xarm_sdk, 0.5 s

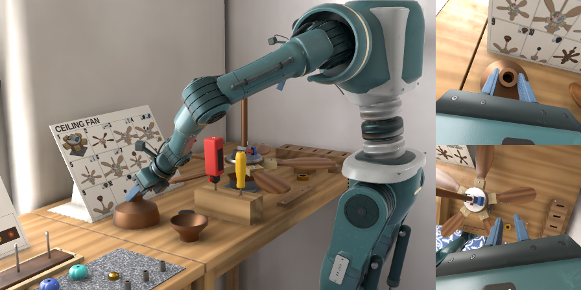R 445 -300 1101, 32 14 -94, 42 -91 0, 24. L 564 325 861, 73 0 -68, 0 -100 0, 39. Base. Camera -469 1431 1358, 55 -80 -23, -83 -56 -1
right.set_servo_cartesian([444.7, -299.6, 1100.6, 180.0, -20.4, 24.7])
right.set_gripper_position(188)
left.set_servo_cartesian([563.8, 324.7, 861.5, -179.9, -47.2, -0.1])
left.set_gripper_position(300)
base.move(0.0, 0.0, 0.0)

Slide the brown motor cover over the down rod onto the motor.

right.set_servo_cartesian([444.5, -299.6, 1100.7, 180.0, -20.4, 24.7])
left.set_servo_cartesian([556.1, 289.7, 967.1, -183.0, -48.1, 1.1])
left.set_gripper_position(227)
